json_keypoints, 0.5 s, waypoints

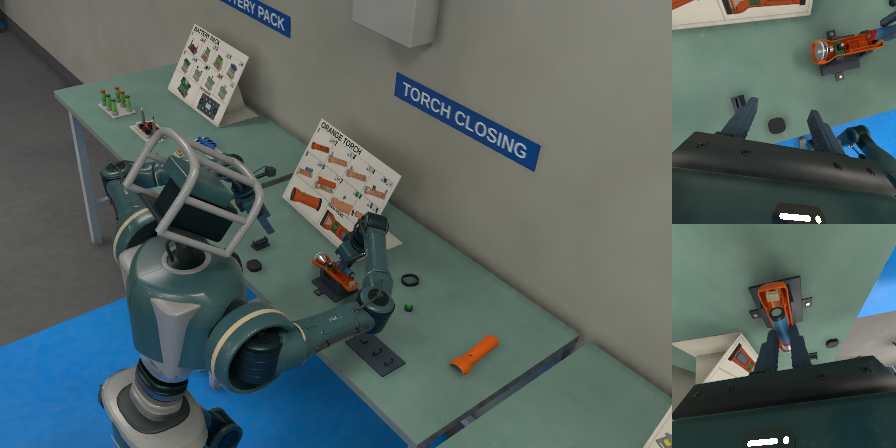R 551 93 108, -2 44 -90, -100 -3 1, 17. L 451 328 158, 41 -20 -89, -44 -90 0, 70. Base. Camera -487 -1066 1339, 53 62 -58, 78 -62 5
{"right": {"points": [553.7, 40.1, 215.4, 569.0, 93.7, 107.6, 532.5, 92.7, 108.1]}, "left": {"points": [401.7, 352.8, 264.8, 431.5, 287.9, 158.4, 471.0, 368.8, 158.2]}, "base": [0.0, 0.0, 0.000]}

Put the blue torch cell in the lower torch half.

{"right": {"points": [558.0, 54.6, 201.7, 566.2, 108.3, 94.2, 545.7, 107.7, 94.3]}, "left": {"points": [401.6, 352.9, 264.8, 431.4, 287.9, 158.5, 470.9, 368.7, 158.2]}, "base": [-0.1, 0.2, 0.000]}
